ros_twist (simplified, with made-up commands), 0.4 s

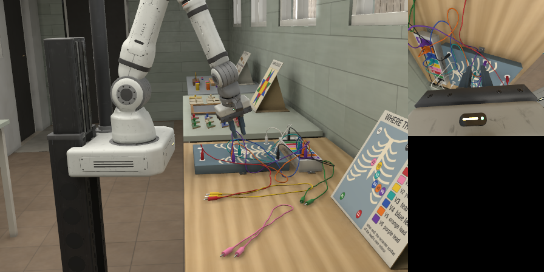R 408 62 958, 19 33 -93, -90 -33 -30, 21. Base. Camera 410 -1461 1312, -8 97 -23, 100 7 -3

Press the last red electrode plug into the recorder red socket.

twist: {linear: {x: 0.116, y: -0.147, z: 0.024}, angular: {x: -0.62, y: -0.35, z: -1.01}}
gripper: {position: 0.021}
cmd_vel: {linear: {x: 0.000, y: 0.000}, angular: {z: 0.000}}
